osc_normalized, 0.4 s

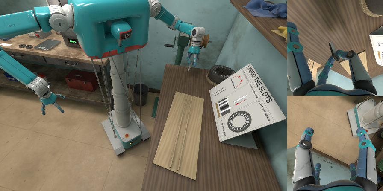R 101 -485 918, -25 2 -97, 87 45 -21, 126, tips 0 -73 123, 72 0 123, 0 72 123, -72 0 123. L 290 488 1036, 21 -15 -97, 59 81 0, 7, tips 0 13 124, 98 0 107, 0 -8 123, -97 0 107. Base. Camera 881 -327 1605, -59 39 -71, 53 85 3

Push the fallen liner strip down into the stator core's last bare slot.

[-0.004, -0.001, 0.000, 0.000, 0.000, 0.000, -1.00, 0.000, 0.000, 0.000, 0.000, 0.000, 0.000, 0.000, 0.000, 0.000, 0.000, 0.000, 0.000, 0.002, 0.000, -0.001, 0.000, 0.000, 0.000, 0.89, 0.000, -0.005, -0.006, 0.000, 0.000, 0.000, 0.000, -0.014, 0.001, 0.000, 0.000, 0.000, 0.014, 0.020, -0.325]
